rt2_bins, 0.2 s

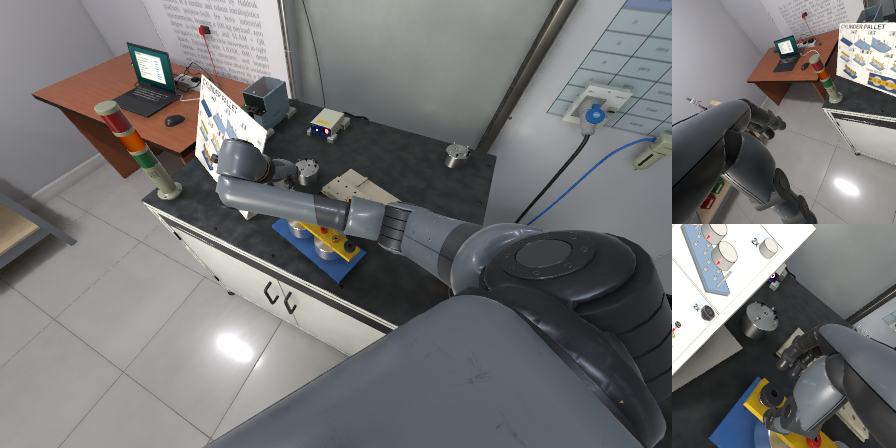R 621 -138 143, 0 0 -100, 49 -87 0, 49, tips 16 13 123, 26 78 124, 6 79 124, -13 42 62. L 430 392 552, 0 0 -100, -100 0 0, 96, tips 17 13 122, 29 -106 123, 6 -107 125, -18 -107 121. Base. Head -28 54. Camera 115 -34 671, 51 -28 -81, -48 -88 0

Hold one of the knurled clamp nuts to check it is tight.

0 121 129 134 128 128 151 126 128 128 128 128 128 128 128 128 128 128 128 129 128 128 128 128 128 128 0 128 128 128 128 128 128 128 128 128 128 128 128 128 128 128 128 128
